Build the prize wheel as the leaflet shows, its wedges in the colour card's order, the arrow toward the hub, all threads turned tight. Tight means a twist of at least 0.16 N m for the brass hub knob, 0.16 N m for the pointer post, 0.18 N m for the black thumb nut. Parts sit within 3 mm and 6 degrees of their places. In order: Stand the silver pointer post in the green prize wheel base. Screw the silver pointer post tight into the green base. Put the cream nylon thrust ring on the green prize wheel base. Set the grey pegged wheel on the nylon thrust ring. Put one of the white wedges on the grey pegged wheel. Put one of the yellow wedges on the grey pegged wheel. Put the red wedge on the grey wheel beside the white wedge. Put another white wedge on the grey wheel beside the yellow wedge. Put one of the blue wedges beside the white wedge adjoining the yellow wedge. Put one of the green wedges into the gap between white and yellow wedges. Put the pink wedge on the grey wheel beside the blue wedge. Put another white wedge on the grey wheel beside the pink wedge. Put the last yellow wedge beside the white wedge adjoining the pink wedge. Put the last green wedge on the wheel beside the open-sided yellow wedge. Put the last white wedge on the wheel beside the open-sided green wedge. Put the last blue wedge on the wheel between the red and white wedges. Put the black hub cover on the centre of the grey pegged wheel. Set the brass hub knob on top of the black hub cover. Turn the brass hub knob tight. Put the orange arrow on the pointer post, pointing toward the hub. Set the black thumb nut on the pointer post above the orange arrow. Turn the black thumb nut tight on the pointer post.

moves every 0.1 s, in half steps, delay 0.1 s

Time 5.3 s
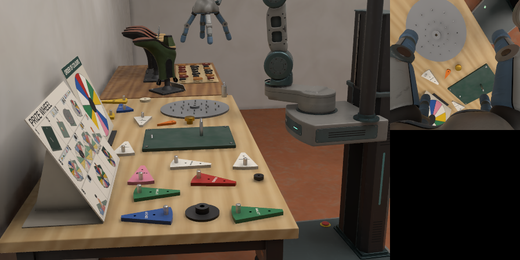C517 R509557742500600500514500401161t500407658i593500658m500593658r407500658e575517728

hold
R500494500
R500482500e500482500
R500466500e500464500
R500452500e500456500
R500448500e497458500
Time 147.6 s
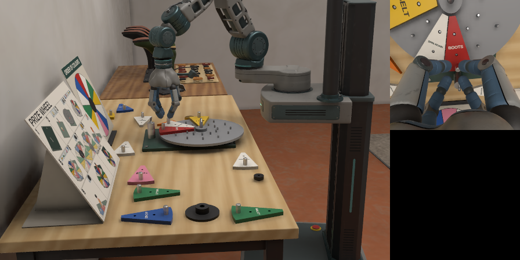C517 R471610660500600500423500436025t500478658i522500657m500522658r478500658e520506695

R510498557500536500500
R486500576500542500500
R463500595501550499500
R452500606501558499500
R444500610500562500500
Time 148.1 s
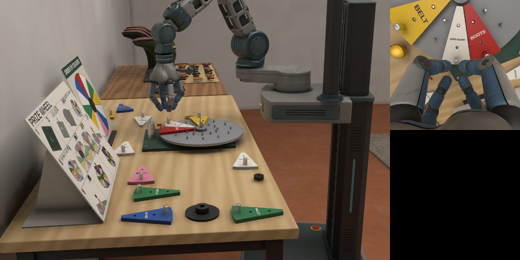C517 R469609679500600500405500470025t500478658i522500657m500522658r478500658e523503704

R439502610500562500500
R437502608500562500500
R437502608500562500500e467522547
R439506607501562501500e463528548
R440512606501560501500e461530543
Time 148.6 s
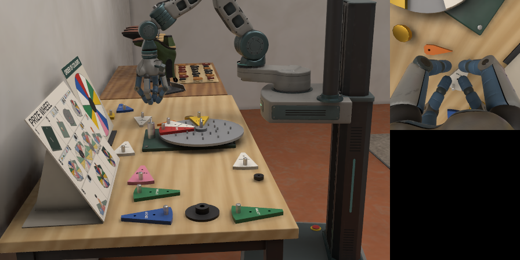C517 R453610708501600500404501527025t500478658i522500657m500522658r478500658e515507716

R446522592501554501500
R457530574500548500500
R472534549501536501500
R485532528501524501500
R494520508501512501500
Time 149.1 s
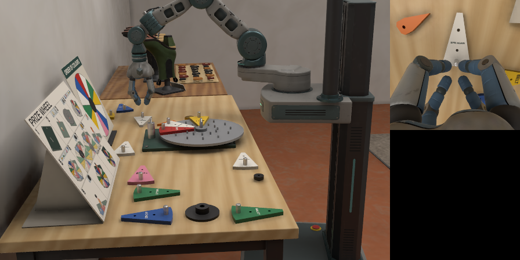C517 R442617728501600500424501565025t500478658i522500657m500522658r478500658e505516725

hold
hold
hold
hold
R500516500
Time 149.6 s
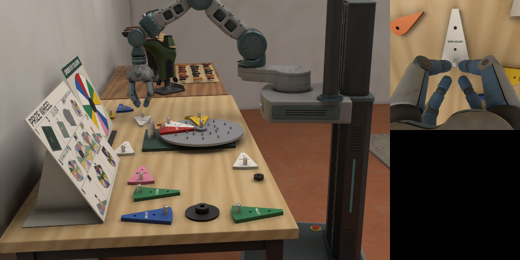C517 R442619729500600500426500568025t500478658i522500657m500522658r478500658e504517725

R499532499
R499542499
R499540499
R501530499499500501500
R500520500
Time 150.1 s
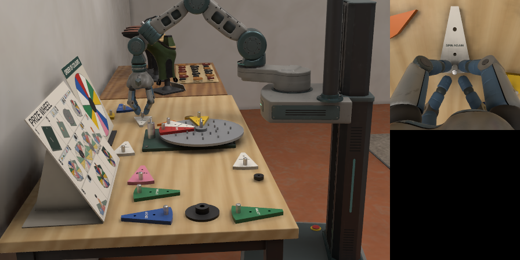C517 R442627728501600500426500568025t500478658i522500657m500522658r478500658e501520725

hold
hold
hold
hold
Rt500506500i495500500m500495500r506500500
hold
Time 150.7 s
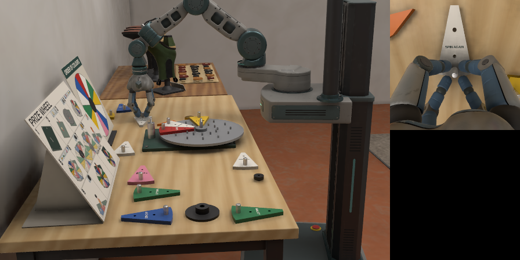C517 R442629728500600500426500568025t500478658i522500657m500522658r478500658e500521726

Rt500506500i495500500m500495500
Rt500506500i495500500m500495500r506500500
Rt500506500i495500500m500495500r506500500
Rt500506500i495500500m500495500r506500500
Rt500501499i495500500m500500499r501500499
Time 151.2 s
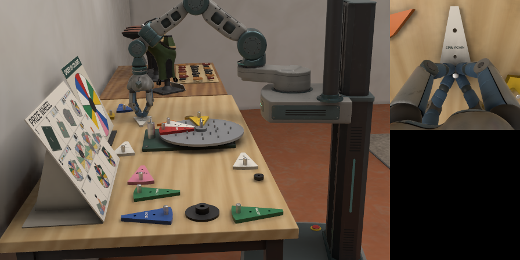C517 R442629728500600500426500568010t500487659i515500658m500516658r486500658e500521726

Rt500505497i495500497m500493496r507500496
Rt500510494i487500493m500485492r515500492
Rt500514492i483500489m500480489r520500488
R500496500t500511494i486500492m500484492r516500491
R500480500
R503458497500502500500
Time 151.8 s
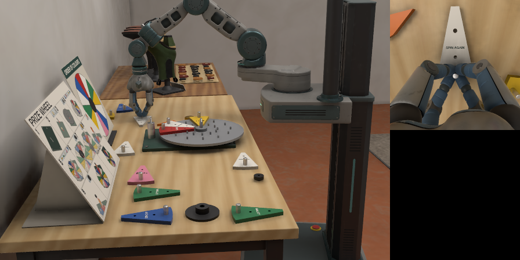C517 R442629728500600500426500568007t500489657i513500657m500514657r487500657e500521726

R514436492500508500500
R532424484500512500500
R556428472500516500500t500511494i485500491m500484491r516500491
R579440459501518499500t500512494i483500490m500481490r518500490
R598458449500520497500t500514492i481500488m500479488r520500488
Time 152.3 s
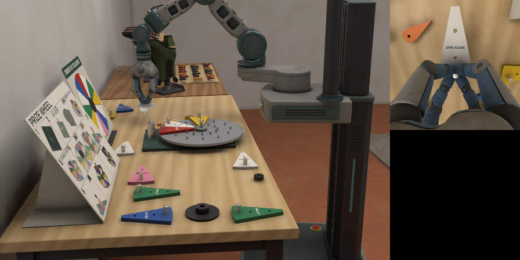C517 R448613725499600500432500573007t500489657i513500657m500514657r487500657e511510724

R611474442499520499500i480500488r521500487
R616486440499520499500
R618494438500520497500e588470491
R618500438500520497500
R618502441499522499500
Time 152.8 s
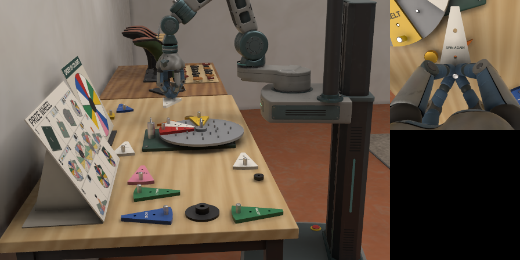C517 R476606710499600500446499584006t500489657i513500657m500514657r487500657e534498719

R618504438499522499500e576490514
R615510438500520497500e560496529
R603516449500518497500e537500534
R588520456499516499500e515500527
R565524467497512497500e498500513
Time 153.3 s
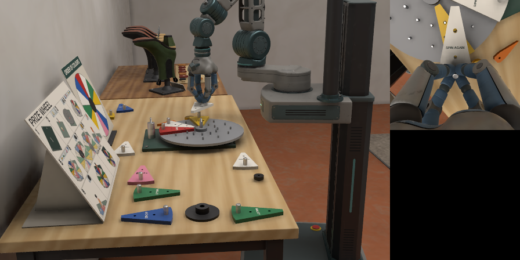C517 R506608694499600501463499593006t500489657i513500657m500514657r487500657e553496724

R543526479497508497500e490500498
R522524488499506499500e487502493
R509516495
R501508499
hold
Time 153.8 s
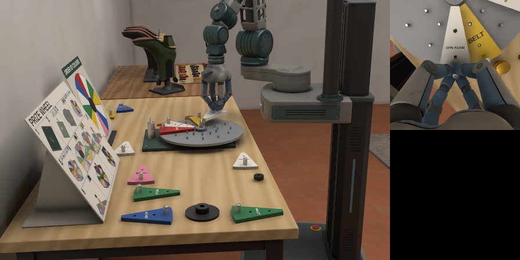C517 R516614689500600500470500595006t500489657i513500657m500514657r487500657e551496724

hold
hold
hold
R501504499
R501508499500502500500
R500510497
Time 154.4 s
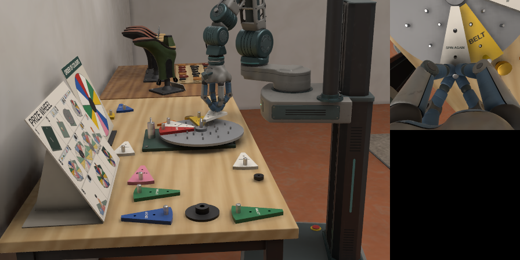C517 R517615689500600500470500595006t500489657i513500657m500514657r487500657e551496724

R499512499
R500512500
R500510500
R500508500e497506500
R500510500e497506500
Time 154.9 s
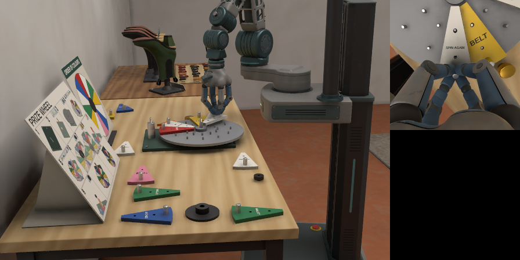C517 R516618689500600500471500596006t500489657i513500657m500514657r487500657e548496721

R501510501e496506498
R500510500e496504496
R500508500t500513493e494504497
Re499504499
hold
